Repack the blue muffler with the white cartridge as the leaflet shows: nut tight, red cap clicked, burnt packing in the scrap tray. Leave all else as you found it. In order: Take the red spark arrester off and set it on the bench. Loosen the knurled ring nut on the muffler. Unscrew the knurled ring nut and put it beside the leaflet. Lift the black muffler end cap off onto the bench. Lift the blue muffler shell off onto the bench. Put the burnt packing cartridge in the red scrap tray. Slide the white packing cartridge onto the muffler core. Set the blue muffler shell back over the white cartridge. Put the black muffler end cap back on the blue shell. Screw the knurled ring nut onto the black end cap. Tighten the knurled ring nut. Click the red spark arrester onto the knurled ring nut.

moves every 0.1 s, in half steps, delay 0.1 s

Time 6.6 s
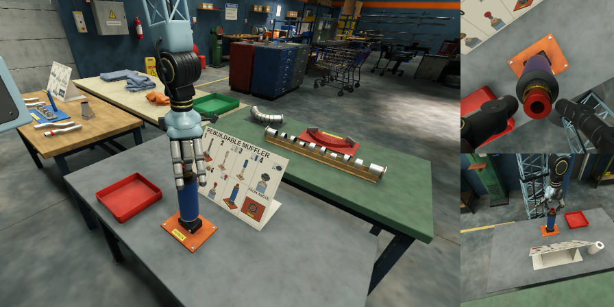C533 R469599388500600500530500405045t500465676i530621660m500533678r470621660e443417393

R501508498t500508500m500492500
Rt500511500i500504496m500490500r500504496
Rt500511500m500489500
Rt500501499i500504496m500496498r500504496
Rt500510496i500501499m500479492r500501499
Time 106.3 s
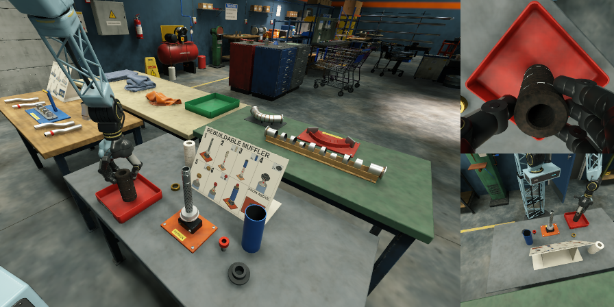C533 R397642422500600500400500498053t500465676i530527677m500541679r470528677e404473364

Rt500499500i500501500m500501500r500501500
R501500498
Ri500501500m500501500r500501500
Rt500499500i500502500m500501500r500501500
Rt500497500i500504500m500503500r500503500
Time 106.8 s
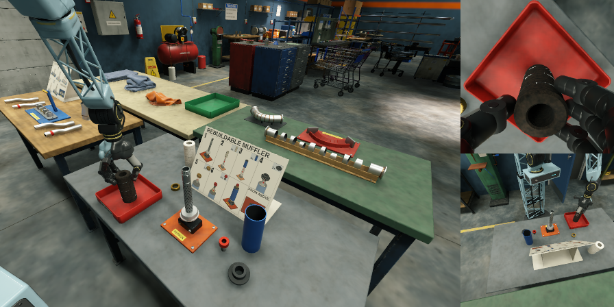C533 R397643421500600500400500498057t500463676i530528677m500543679r470530677e404474364

Rt500493499i500511500m500507499r500511500
Rt500490499i500514500m500508499r500514500
Rt500489500i500515501m500510500r500515501
R500498500i500511501m500506500
R500484500m500502500
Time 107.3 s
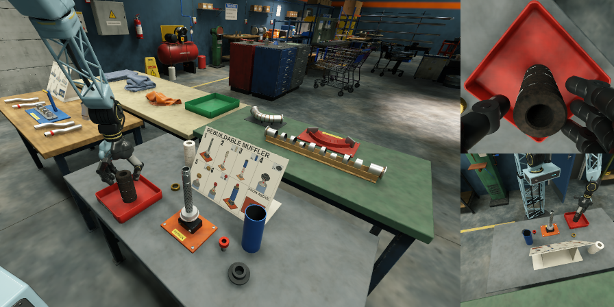C533 R397643421500600500400500498076t500453676i530544678m500553678r470545678e404474364

R500464500
R502444501498504499500m500498500
R504430505498512499500t500499500m500497500
R519430525500530500500m500497500
R538438546500550500500m500497500
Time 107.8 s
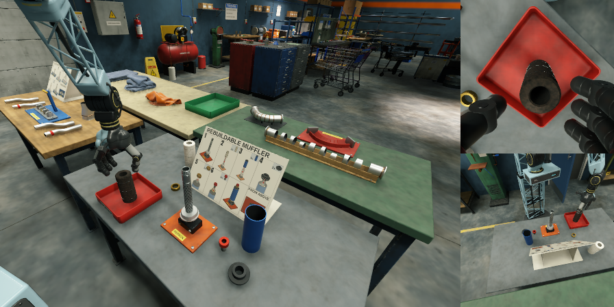C533 R398630423500600500400500504079t500450676i530548678m500552678r470548678e403467357

R555454567500560500500m500497500e494504505
R562470577497562500500e495520524
R564482581498564499500
R567488584500564500500
R567494584501564498500
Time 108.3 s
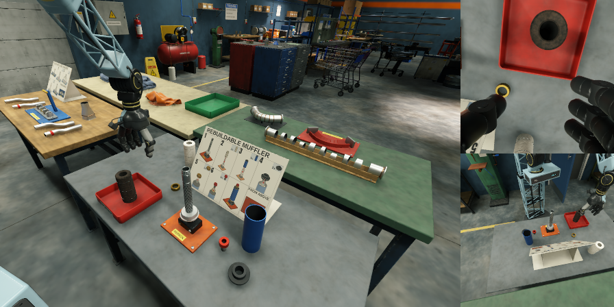C533 R413620442500600499419500558076t500450676i530548678m500549678r470548678e402469359

R568500582501564498500
R565504583501562498500
R568506582501562498500
R568510582501564498500
R568514582501564498500
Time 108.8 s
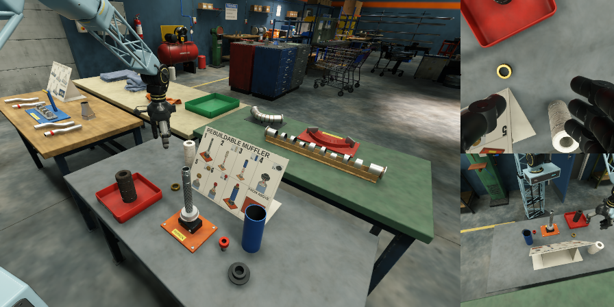C533 R432620464500600499466501594076t500450676i530548678m500549678r470548678e404483372

R566520581503562500500
R565524580503562500500
R561530572501558498500
R550534563501552498500
R533534543503540500500
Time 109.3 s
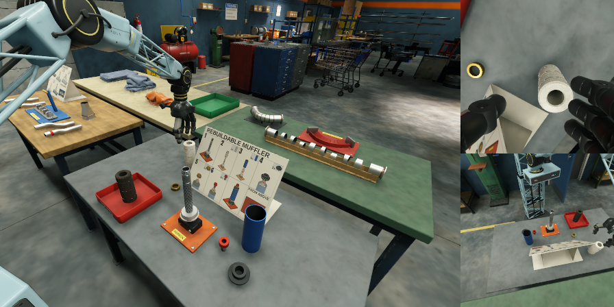C533 R449626485500600499523501597076t500450676i530548678m500549678r470548678e409507387

R519530522503526500500
R507518508503512500500
hold
hold
hold
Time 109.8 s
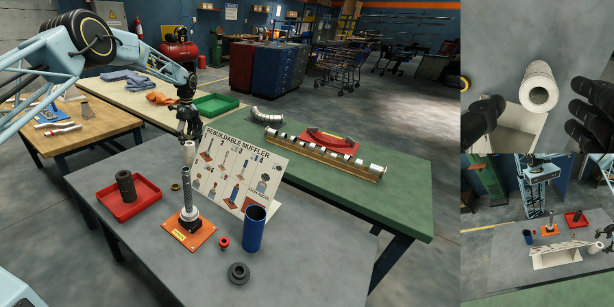C533 R452631490500600500539500592076t500450676i530548678m500549678r470548678e412518391

R500516497
R500532497
R501544498
R500546500
R500540500
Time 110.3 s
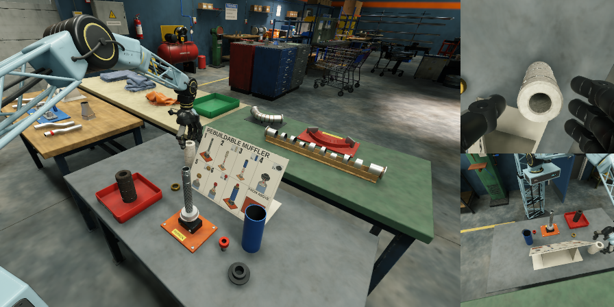C533 R452639489500600500539500592076t500450676i530548678m500549678r470548678e412521392

R500530500t500502500i500498500m500498500r500498500
R500518500t500505500i500495500m500495500r500495500
Rt500509500i500491500m500492500r500491500
R500500497t500511500i500489500m500489500r500489500
R500500497t500512500i500488500m500488500r500488500
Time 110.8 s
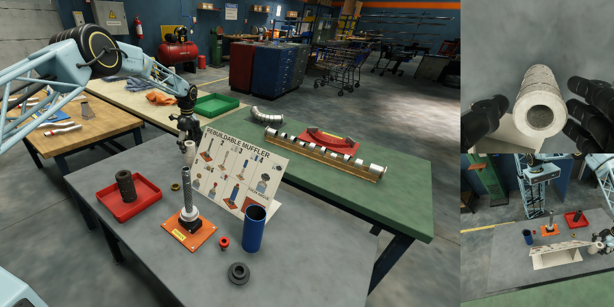C533 R452644489500600500539500592065t500455676i530542678m500544678r470542679e413525393

R500500500t500512500i500488500m500488500r500488500
Rt500500499i500489500m500499500r500489500
Rt500504499i500500499m500496498r500500499
Rt500509498i500500499m500492498r500500499
Rt500515496i500499498m500490497r500499498
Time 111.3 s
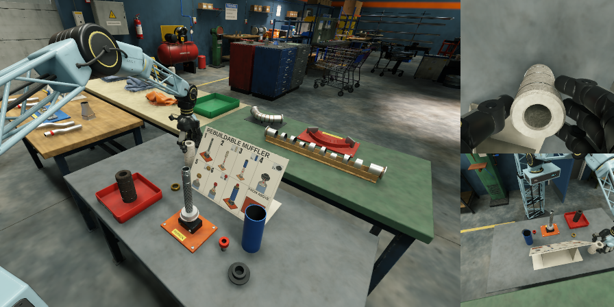C533 R452644489500600500539500592055t500461676i530530678m500539679r470529678e413525393

hold
Rt500514497i500496499m500486498r500495499
Ri500496499m500483497
Rm500482497
R500498500
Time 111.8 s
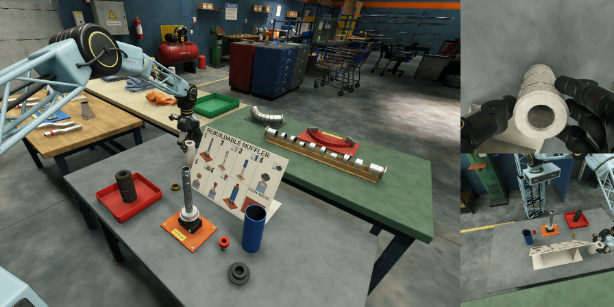C533 R452644489500600500539500592052t500465675i530529677m500541679r470527677e413525393

hold
hold
R500486500e490494500
R501468498500496500500
R499440492500482500500
R499418482500468500500
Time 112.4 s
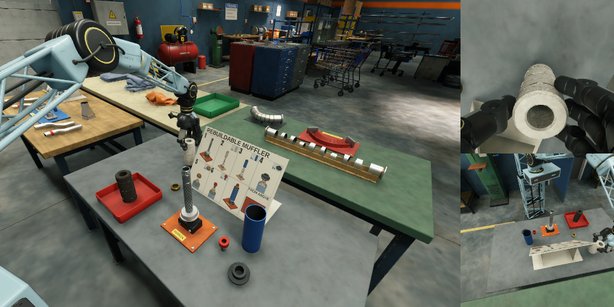C533 R452640489500600500536500593052t500465675i530528676m500540679r470527677e412523393

R497406468500460500500
R495406454500458500500
R495408444500456500500
R497412435497456500500
R498418428497456500500
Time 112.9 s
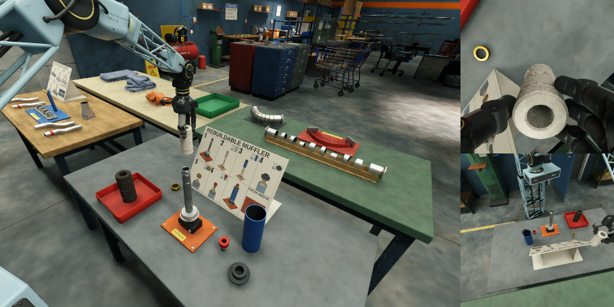C533 R451616478500600501498499600052t500465675i530528676m500540679r470527677e411499382

R500422424497456500500
R501426420499456502500
R503430417499456502500
R504432415497456500500
R506434414497456500500
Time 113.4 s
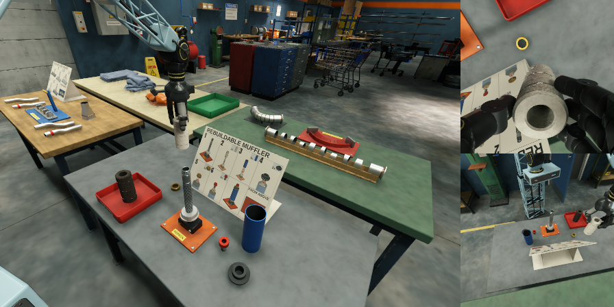C533 R451596457500600501458499591052t500465675i530528676m500540679r470527677e413475363

R510438412497456500500
R514442410497456500500e501442423
R517444409499456502500e500446422
R518448408499456502500
R522450406497458500500
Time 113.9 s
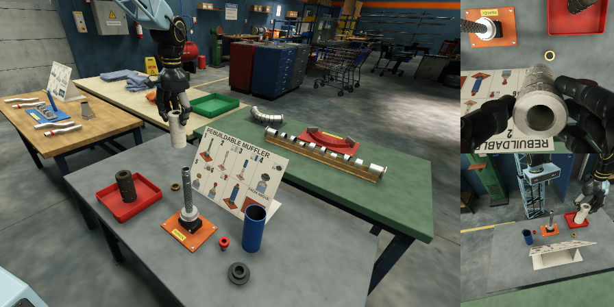C533 R454580433500600501425499566052t500465675i530528676m500540679r470527677e413457341

R526454404497458500500
R527458405497456500500
R531460403497456500500
R534468403499456502500
R536476404499458502500
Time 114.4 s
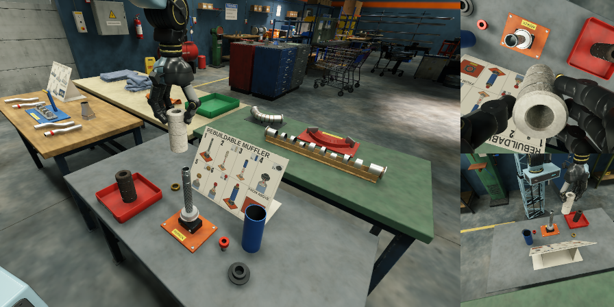C533 R462568407501600501405500530052t500465675i530528676m500540679r470527677e413445319

R537492412497460500500
R534506426497466500500
R522520454497476500500
R511524479500484500500
R504516495500492500500
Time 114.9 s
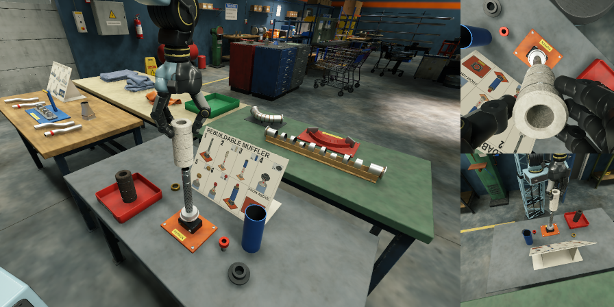C533 R469569388500600500400500499052t500465675i530528676m500540679r470527677e412441306

hold
hold
hold
R503502500
R504506501
R504508501
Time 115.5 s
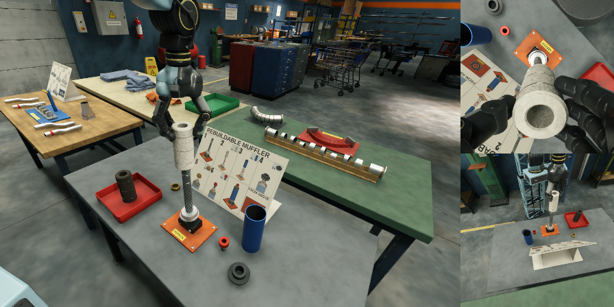C533 R470571388500600500400500497052t500465675i530528676m500540679r470527677e413442307

R502510501
R500510500
R500510500
R500512500
R498512499
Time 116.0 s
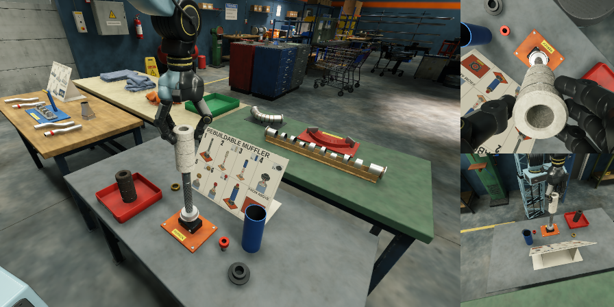C533 R470573388500600500400500497052t500465675i530528676m500540679r470527677e414442308

R498510499
R500508500
hold
hold
hold
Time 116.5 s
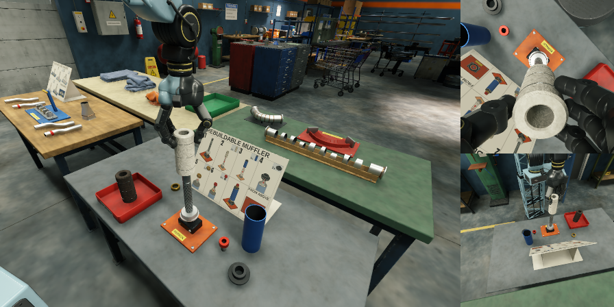C533 R470576388500600500400500497052t500465675i530528676m500540679r470527677e415443309

R500518500
R500540500
R500558500
R498564499
R498566499
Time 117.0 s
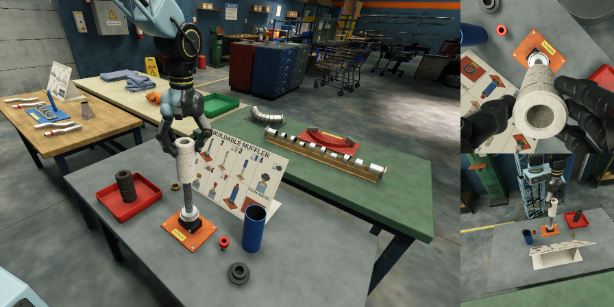C533 R470586388500600500400500497052t500465675i530528676m500540679r470527677e418444313

R498566499i500498500
R498568499
R498566499
R498566499
R498566499
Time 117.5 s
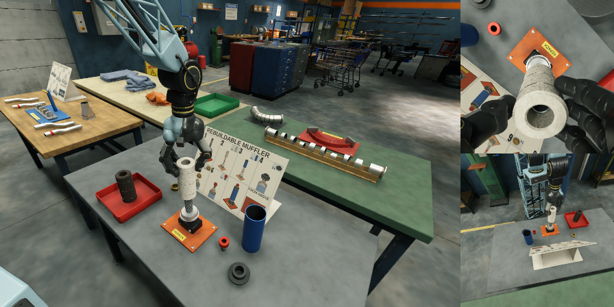C533 R470604388500600500400500497052t500465675i530528677m500540679r470527677e425450322

R500566500e520528543
R500564500500500500500e518528542
R498552499e518524532
R500536497e517518521
R498520499
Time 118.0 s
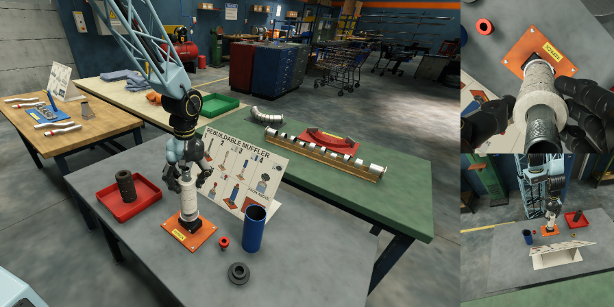C533 R470620388500600500400500497052t500465675i530528677m500541679r470527677e430457333

R498512499t500509498i500498500m500487497
R500506500t500503500i500499500m500495500r500499500
R500502500t500499500i500501500m500501500r500501500
hold
Rt500499500i500501500m500501500r500501500
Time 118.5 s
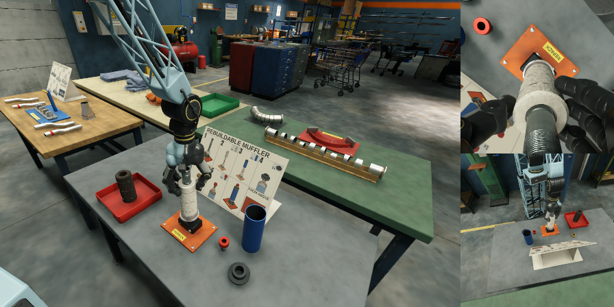C533 R470623388500600500400500497055t500464676i530529677m500542679r470528677e432458334

Rt500499500i500502500r500502500
Rt500497500i500504500m500503500r500504500
Rt500492500i500511500m500506499r500511500
Rt500489500i500515500m500509499r500518500
R500500500t500488500i500515501m500510499r500517501
Rt500492500m500506500r500511501
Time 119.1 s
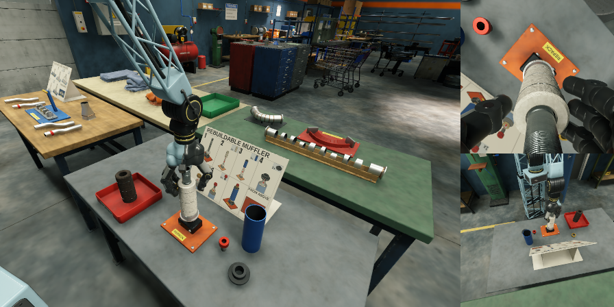C533 R470623388500600500400500497070t500456676i530541677m500549678r470541677e432458334

Rm500502500
R500498500m500499500
R500482500t500495500i500504500m500502500r500504500
R500464500t500493500i500507500m500505500r500506500
R498440499i500506500m500504500r500506500
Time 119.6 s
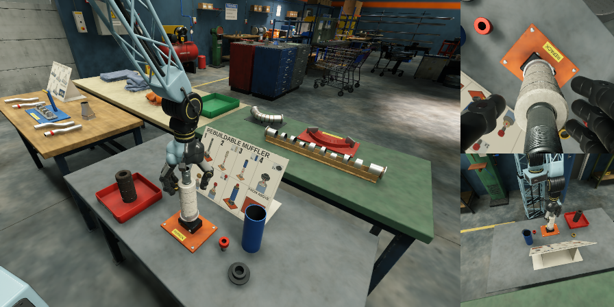C533 R470620388500600500400500497082t500448676i530549678m500554678r470550678e432458334

R500424500m500501500
R500414500m500499500
R500414500m500498500
R507412498
R518412496
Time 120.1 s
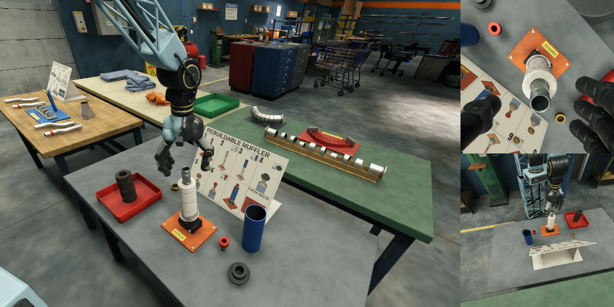C533 R470599388500600501400500497089t500444676i530554678m500556678r470554678e424449321

R541426489
R567448481
R588478474
R596500470
R599520470e545520517
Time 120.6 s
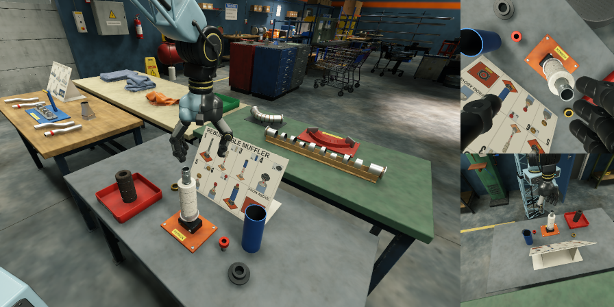C533 R486585383500600500400500497088t500443676i530554678m500555678r470554678e423446313

R596534470
R590546471
R587552471
R581560474
R574568476
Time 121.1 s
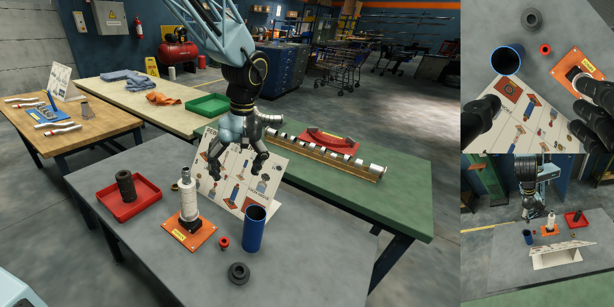C533 R511596375499600500400499497088t500443676i530554678m500555678r470554678e439453318

R567576478
R559582482
R543582487
R527576491e542540524
R514558495
